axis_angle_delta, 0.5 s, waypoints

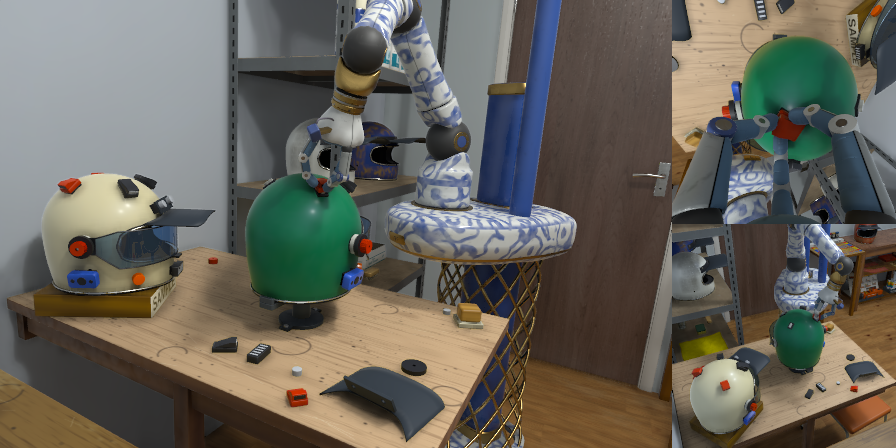R 482 131 317, 6 -36 -93, 1 -93 36, 19, tips 0 -15 142, 18 4 143, -18 5 143. Base. Camera 908 915 429, -49 -84 -21, -87 49 5

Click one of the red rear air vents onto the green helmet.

position: 0.5 -1.1 -1.3; rotation: -0.38 0.73 -0.56 7.9; gripper: 0.4; thumb: 0.0 2.1 -1.2; index: -3.4 -1.3 -2.3; middle: 3.3 -1.4 -2.3
base: 0.0 0.0 0.0
